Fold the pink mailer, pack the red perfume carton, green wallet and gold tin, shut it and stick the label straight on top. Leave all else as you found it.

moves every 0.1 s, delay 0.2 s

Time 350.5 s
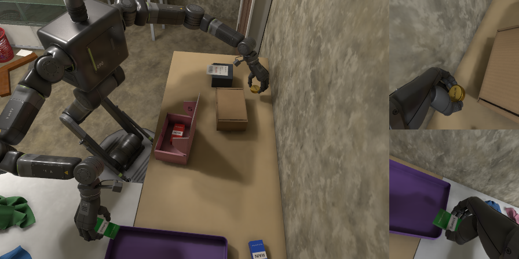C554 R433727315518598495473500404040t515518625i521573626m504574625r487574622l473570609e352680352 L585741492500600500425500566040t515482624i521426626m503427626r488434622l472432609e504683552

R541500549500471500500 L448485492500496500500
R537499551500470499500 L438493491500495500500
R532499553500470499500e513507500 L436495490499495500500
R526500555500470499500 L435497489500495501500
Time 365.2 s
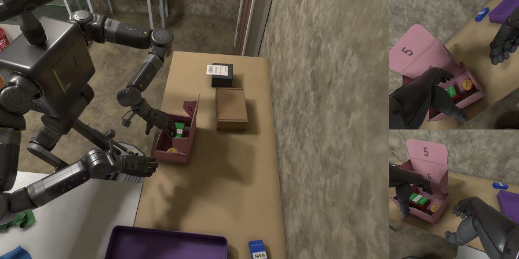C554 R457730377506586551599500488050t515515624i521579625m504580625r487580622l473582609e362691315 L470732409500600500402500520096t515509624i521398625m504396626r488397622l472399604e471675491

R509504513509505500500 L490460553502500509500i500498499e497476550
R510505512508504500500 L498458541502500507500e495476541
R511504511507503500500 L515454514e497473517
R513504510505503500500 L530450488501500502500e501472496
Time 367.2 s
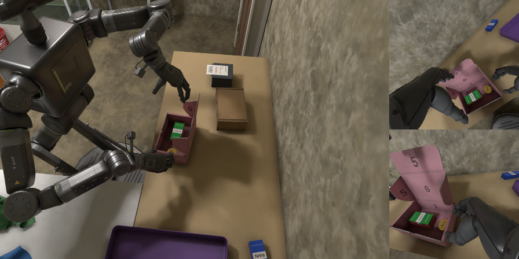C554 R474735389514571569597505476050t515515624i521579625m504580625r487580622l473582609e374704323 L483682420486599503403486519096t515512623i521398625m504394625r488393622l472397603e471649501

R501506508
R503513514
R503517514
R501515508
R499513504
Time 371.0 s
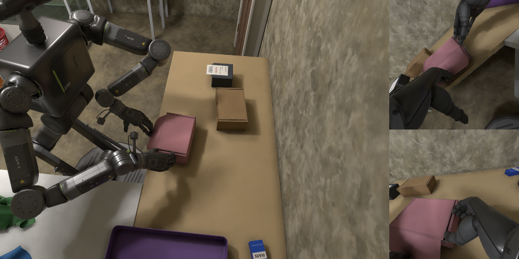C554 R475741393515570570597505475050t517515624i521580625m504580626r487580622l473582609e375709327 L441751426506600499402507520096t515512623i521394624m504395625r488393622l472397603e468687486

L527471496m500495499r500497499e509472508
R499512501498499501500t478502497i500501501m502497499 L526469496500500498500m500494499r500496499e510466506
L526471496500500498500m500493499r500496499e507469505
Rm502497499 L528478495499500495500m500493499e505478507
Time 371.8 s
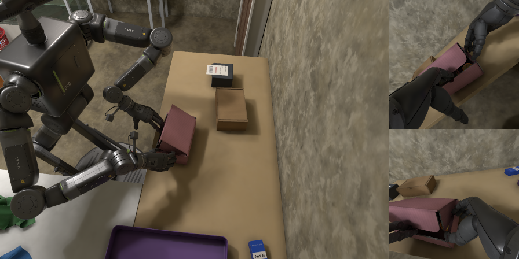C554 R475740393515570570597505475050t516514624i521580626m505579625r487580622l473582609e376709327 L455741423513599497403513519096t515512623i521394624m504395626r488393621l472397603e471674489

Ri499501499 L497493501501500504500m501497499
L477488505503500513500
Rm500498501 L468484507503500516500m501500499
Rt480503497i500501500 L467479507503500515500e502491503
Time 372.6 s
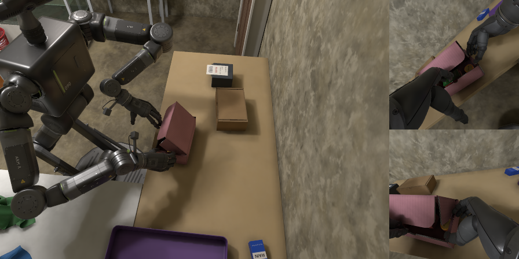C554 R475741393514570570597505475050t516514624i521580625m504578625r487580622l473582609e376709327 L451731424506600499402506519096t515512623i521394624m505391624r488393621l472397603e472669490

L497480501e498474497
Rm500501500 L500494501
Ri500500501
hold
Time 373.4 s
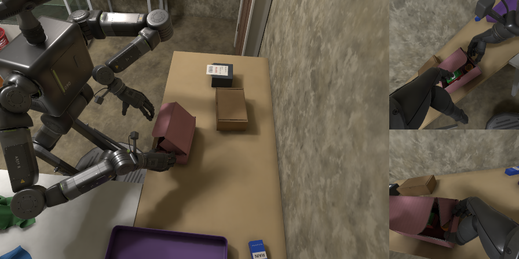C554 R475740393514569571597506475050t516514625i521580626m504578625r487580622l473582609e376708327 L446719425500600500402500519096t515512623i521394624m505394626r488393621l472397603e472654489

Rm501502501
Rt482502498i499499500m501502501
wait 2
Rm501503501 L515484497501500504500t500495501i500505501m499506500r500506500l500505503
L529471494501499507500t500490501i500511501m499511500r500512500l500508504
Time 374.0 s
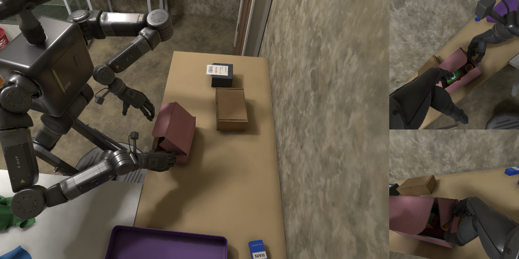C554 R475741393514570570597505475050t516514624i521580625m504578625r487580622l473582609e376708327 L446719425500600500402500519096t515512623i521394624m505394626r488393621l472397603e472654489

Rt483502498i499498500 L544476492501499508500t500492501i500507501m500511500r500511500l500504502
L550495492501500507500t500494500i500505500m500504500r500506500l500503501
L555508491501500506500t500497501e501507516
L554513491501500504500t500487501i499508501m500502500e501508509
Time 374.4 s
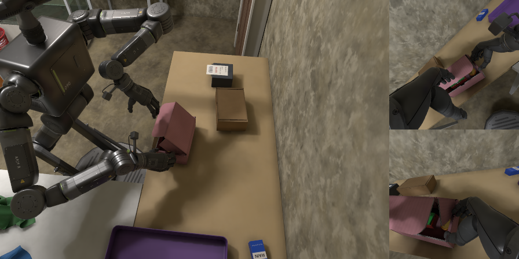C554 R475741393514570570597505475050t516514624i521580625m504579625r487580622l473582609e376708327 L455712423493600501402493518085t515503624i521403625m504403626r488404621l473404607e472650496

L540520493500500502500t500497500i500501500m500501500e501511502
Rm501504500 L525525496t500489500i500504500m500502500l499497499
L510526499499500493500t500506499i500497499m500501500
Ri498498500 L502521500498500486500
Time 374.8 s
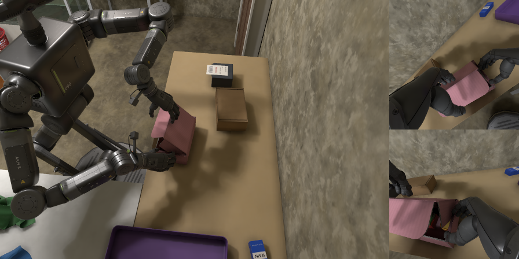C554 R475741393514570570597505475050t517514624i521580626m504578625r487580622l473582609e376709327 L475716419486599503403486518072t515494625i521409626m504406626r488405621l473408608e472654500

Rt483502499m500503501 L498517500496500482500i500497500m500499500
L499514501496500483500
Rm500502501 L505513499t500501500
Rt484502498i499498499 L513513498
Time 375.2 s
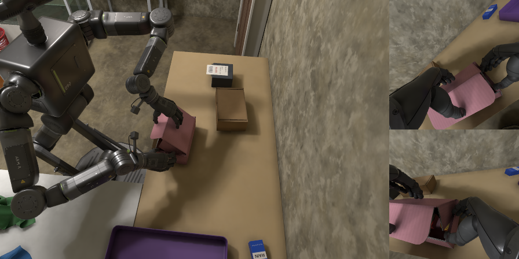C554 R475741393514570570597505475051t516514624i521580626m504580625r487580622l473582609e376709327 L477725419501600500402501519079t515500624i521406625m504407625r488405621l473405607e473659498

Rt484501498m500501500 L519513497501499504500e500504500
L519513498501500508500t501498501e500502502
Rm501500500 L511514499500500504500t501496501
L502515501499500497500t501495501
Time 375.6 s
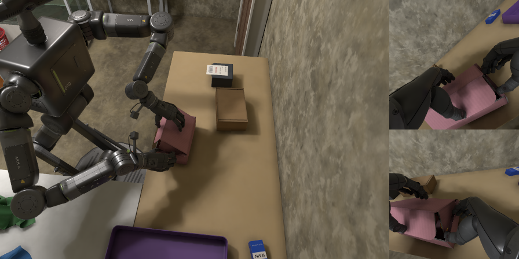C554 R475740393514570570597505476051t517514625i521579625m504581626r487580622l473582609e376709327 L480730418509600498402510519082t514503624i521406626m504406625r488405621l473405607e473662497

Rm500499500 L493514501499500493500t501494501
Rt484502498 L490512502499500493500t501493501
Ri500499501 L487507503499500495500t500496501m500501500r500502500l500501501
Rt485502498 L483503504t500493501i500505501m500505500r500506500l500504502
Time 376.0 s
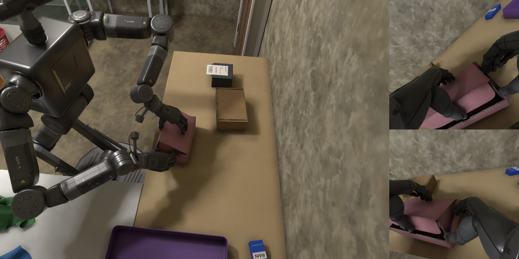C554 R475741393514570570597505476051t517514625i521578625m504581625r487580622l473582609e376709327 L483736418508600498402508519082t515503624i521406626m504406625r488405621l473405607e473665497

Ri500500501m500499500 L476498505i500506501e500500497
Rm500499500 L470495505t500494500m500505500r500498500l500498499e500498494
L468493506501500502500t500496500m500503500e500498494
Ri500501500 L471495506501500503500t500505499i500498499m500499500e500500495
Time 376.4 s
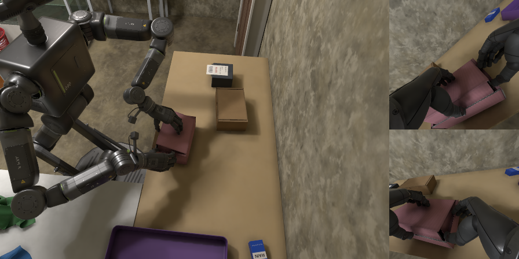C554 R475741393514570570597505475051t517513624i521578626m504580625r487580622l473582609e376709327 L477737419513599497403514518075t515497625i521407626m504406625r488410621l473409608e472667495

L482497504m500499500
Ri499501500
Ri499501500
L501501500500500501500m500502500
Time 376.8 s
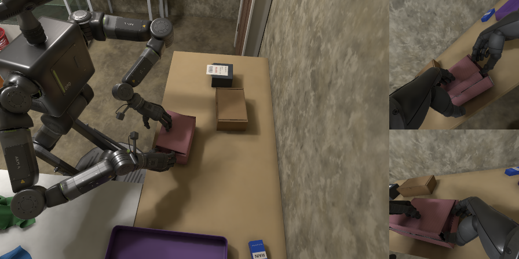C554 R475741393514569570597505475050t517514624i521578626m504580625r487580622l473582609e376709327 L466735421511599498402512518077t515498625i521406625m504405625r488406621l473407608e472666493

Ri499502500
R501500500500500500500 L501500501500500500500
Rt486502499 Lm501503500
Lm501503501
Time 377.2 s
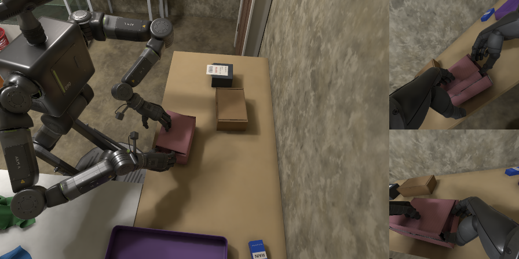C554 R475741393514570570597505475050t517514624i521578625m504580625r487580622l473582609e376709327 L466735421511599498402511518080t515500624i521406625m504405625r488406621l473407608e472666493

Ri501500500
R499503501t491503499i501499500
Rt492503499 Lm500501500
R498509501498499499500m501500500 L499500500500500501500
R496516500497499499500t493503499 L497500499
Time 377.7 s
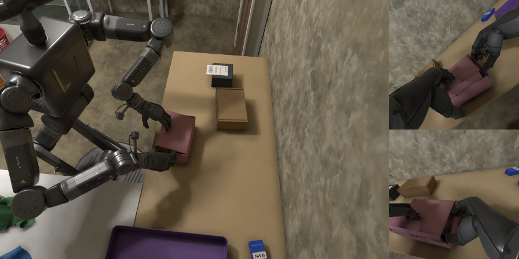C554 R475740393514569571597506475051t512514624i521580625m504579625r487580622l473582609e376709327 L466734421511599498402511518079t515500624i521406625m504406626r488406621l473407608e472666493

R495518500496499500500t493503499
R496517501 L498501500500500501500
hold
Rm499500500
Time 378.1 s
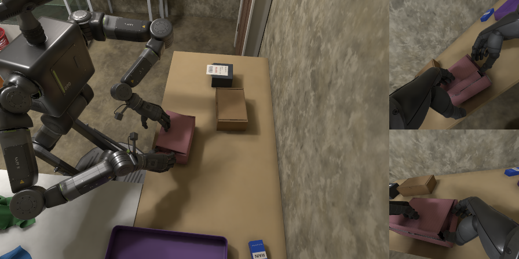C554 R475741392514570570597504476049t519515624i521579625m505579625r487580622l473582609e375708327 L465734421511599498402511518079t515500624i521406625m504406626r488406621l473407608e472666492

Rt485501499
Rt484501499 L501502501
Rt484500499i499500500 L499508501500499501500
Rt483500499 L497514501500499502500
L497516501
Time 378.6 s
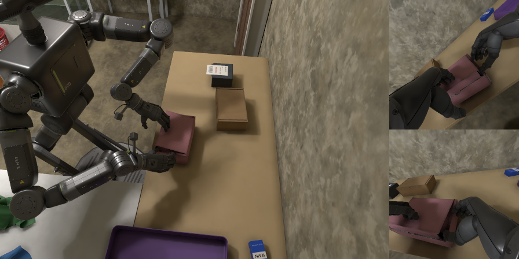C554 R475741392515570570597504476049t520515624i521579625m504579625r487580622l473582609e375709327 L464735421510599498402510518079t515500624i521406625m504406625r488406621l473407608e472667492

Rt482500499 L499513501
L499514501m499503500
Rt481499499 L500511501m499503500
L501506501
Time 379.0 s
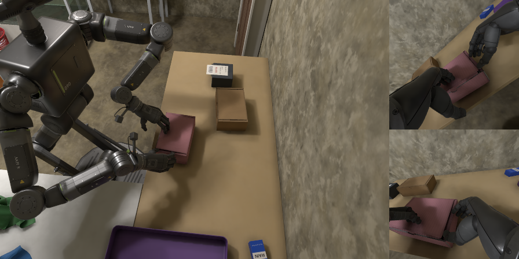C554 R475741392515570570597504476049t519515624i521579625m504579625r487580622l473582609e375709327 L463740421509600498402509518080t515500624i521406625m504405625r488406621l473407608e472670492

hold
Rt480499498 Lm500503501
Rt480498498
hold
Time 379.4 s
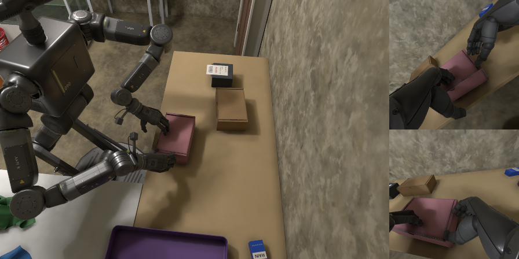C554 R475741392514570570597504476049t519515624i521579625m504579625r487580622l473582609e375709327 L463742421510599498402510518079t515500624i521406625m503406624r488406621l473406608e472672491

Rt479498498
R498514503t479497498i500501500m500501500r500501500l499501500 Lt500499500i500503500m501504501r500502500l499502501
R498502500496497500500t478490497i500508500m500507500r500506500l499507500 L503489506t500493500i500508500m500508501r500507500l499507502e501489505
R498484497494493498500t477483497i500514500m500511500r500511500l500511499 L506471513500499500500t500488500i500513500m500513501r500513500l500512501e503477514
R499472489488486495500t479481496i500513500 L515462528499499495500t500488500i500513500m500512500r500513500l500512500e503472532
R501466482483478492500t497490499i500505500 L521470546499499490500t500489500i500513500m500512500r500512500l500510500e500477549
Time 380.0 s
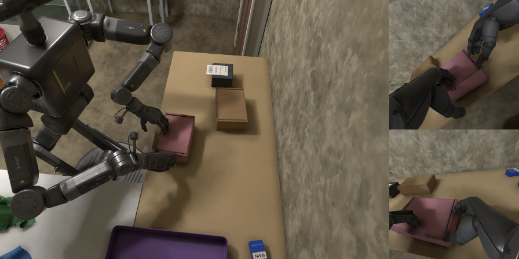C554 R475741392513571570597505477051t517515624i521581625m504581625r487582622l472584609e376708326 L463741422509600499402510518074t515498624i521409625m504409625r488408621l472409609e472671492

R501470479479472491500t513501502i500499500 L527481560498499486500t500490500i500512500m500512500r500512500e495483562
R500474481479470491500t516505503 L530489564498499484500t500490500i500505500m500507500r500505500l500505500e489490565
R500480483479469491500t512505502 L531493565498498484500t500492500i500504500m500506500r500505500l500504500e483494567
R500486484479470491500 L531493564498498483500t500497500i500503500m500502500r500503500l500504500
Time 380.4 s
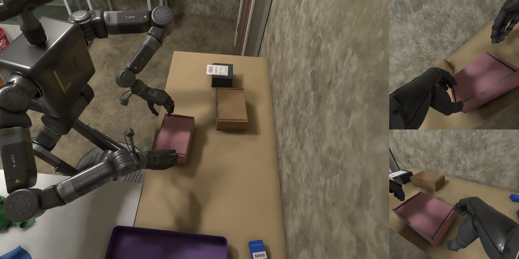C554 R474730385503583556600495503078t503498623i521592625m504590625r487591622l473593608e380697321 L472729437521598497404521516043t515484624i521426625m504425626r488425621l473424609e472662509

R499492484479470491500t502501500 L530495563498498483500t500501500i500500501r499500500l500501500e465513576
R498496482478470491500 L529495564498498483500t500497499i500501500m500501499r500501500l500501500e451525580
R498498480479470491500 L527499566498498483500t501485497i500506499m500505499r500501500e440527577
R498499478479471492500 L525502568498498482500t500498500i500502500m500501500e438517564
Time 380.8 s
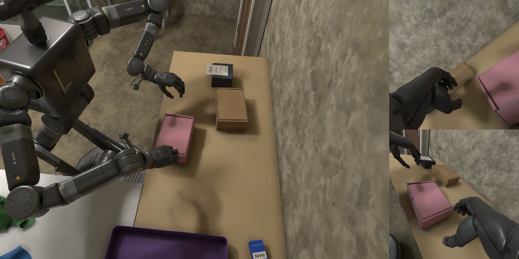C554 R474725376495597525586491550073t515503624i521591625m504590625r487591622l473593608e385690320 L487726465545589494412545513033t515478624i521429626m504430625r487429621l473428609e463662537

R499499482485479494500 L524506569498498482500
R499499490492489497500 L522508568498499482500
L522508566498499482500i500499500
L522508567498498482500
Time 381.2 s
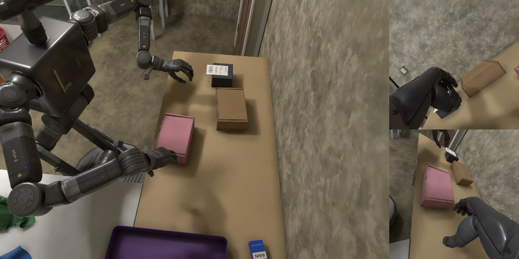C554 R474725368500600501564499576073t515503624i521591625m504590625r487591622l473593608e389687320 L498727492564576493424565509027t515474624i521432626m504432625r488430621l473428609e440669564

L523510566498498483500
L523514564498499485500
L518511546499500489500
L508505521499500495500
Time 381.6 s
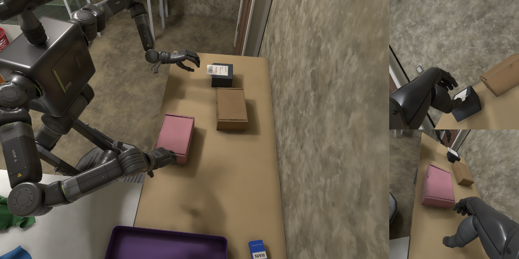C554 R474725368500600500564500577073t515503624i521591625m504590625r487591622l473593608e389687320 L508731518580559493441581506028t515475624i521431626m504432625r488430621l473428609e427669572

hold
hold
hold
L500498498
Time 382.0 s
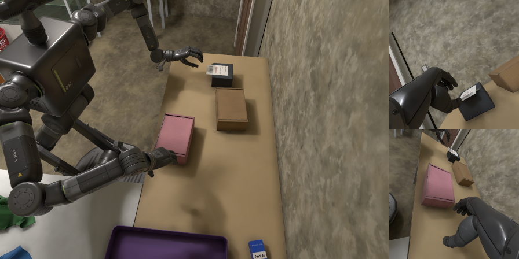C554 R474725368500600500564500577073t515503624i521591625m504590625r487591622l473593608e389687320 L512733527584553492447585505029t515475624i521431626m504432625r488430621l473428609e426670572

hold
R500500499
hold
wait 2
L508512499
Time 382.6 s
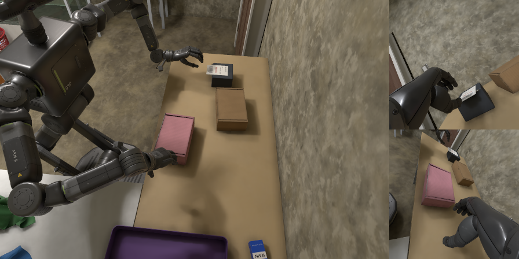C554 R474725368500600500564500577073t515503624i521591625m504590625r487591622l473593608e389687320 L512733527584553492447585504029t515475624i521431626m504432625r488430621l473428609e427670572

L516524498
L522524497
L522515498500499500500
R499499499 L523508498
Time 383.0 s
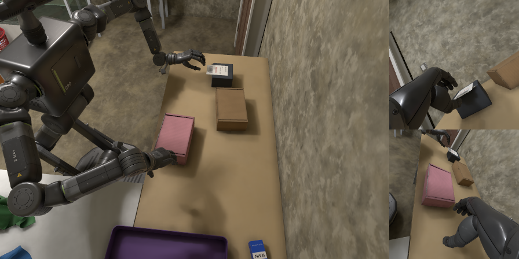C554 R474725368500600500564500577073t515503624i521591625m504590625r487591622l473593608e389687320 L516739526584553492447585505029t515475624i521431626m504432625r488430621l473428609e431673569

L520505498
L513501498
L505500499
hold
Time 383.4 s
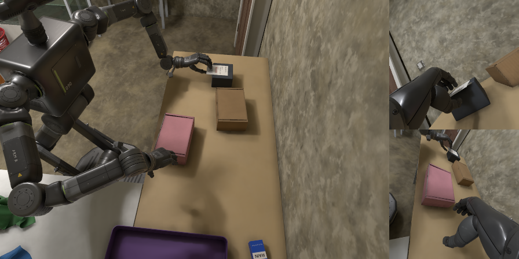C554 R474725368500600500564500577073t515503624i521591625m504590625r487591622l473593608e389687320 L524743526584553493447585504029t515475624i521431626m504432625r488430621l473428609e437677564

hold
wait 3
L497498499
hold
L497498499
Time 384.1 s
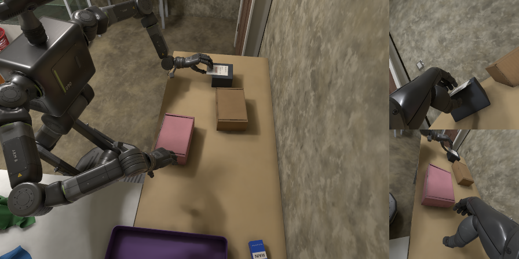C554 R474725368500600500564500577073t515503624i521591625m504590625r487591622l473593608e389687320 L525743526584553493447585504029t515475624i521431626m504432625r488430621l473428609e438677563

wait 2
Li500501500
Lt500495500i500506500m500505500r500505500l500505500
hold
Lt500495500i500506500m500505500r500505500l500505500
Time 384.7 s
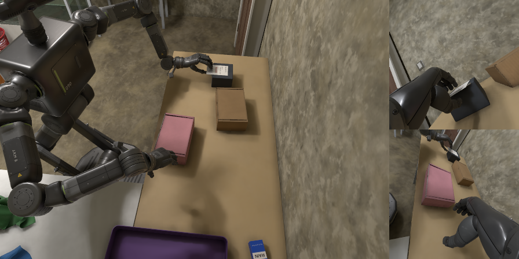C554 R474725368500600500564500577073t515503624i521591625m504590625r487591622l473593608e389687320 L525743525584553493447585504028t515475624i521431626m504432625r488430621l473428609e438677564

Lt500496500i500506500m500505500r500505500l500505500
Lt500496500i500506500m500505500r500505500l500505500
Lt500496500i500506500m500505500r500505500l500505500
Lt500496500i500506500m500505500r500505500l500505500
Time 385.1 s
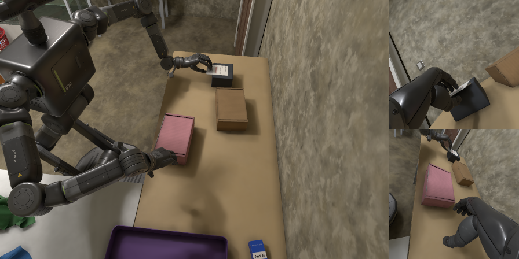C554 R474725368500600500564500577073t515503624i521591625m504590625r487591622l473593608e389687320 L525743525584553493447585504016t515470624i521439626m504438625r488437621l473434609e438677564

Lt500496500i500506500m500505500r500505500l500505500
Lt500496500i500501499m500505500r500505500l500506500
Lt500495500m500506500r500505500l500506500
L499497500t500497500m500501500r500504500
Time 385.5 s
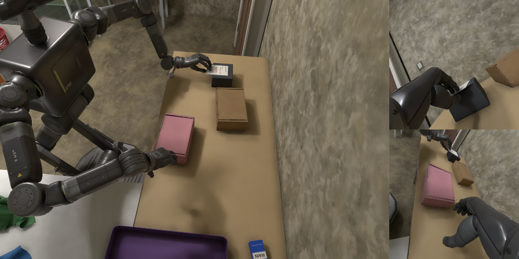C554 R474725368500600500564500577073t515503624i521591625m504590625r487591622l473593608e389687320 L525742525584553493447585504005t515465624i521445626m504444626r488443622l473441609e438677564

L498493501t500494498i500507499m500503498r500506500l500506500
L496487501t501488495i499510498m501504497r500505500
L491482500t501484493i499512496m501505497r500503499
L485474498i499509496r501505497
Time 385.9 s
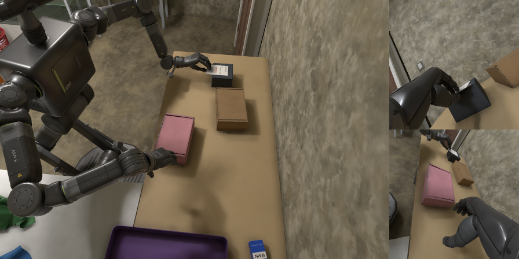C554 R474725368500600500564500577073t515503624i521591625m504590625r487591622l473593608e389687320 L524741526584553493447585504001t515462625i521446625m504446626r487448622l472448610e437676564

L481464495i499510496m500504499r501503498
L482459486t501488495i499510496
L484461475t501488496m500505498r500499500
L486464463
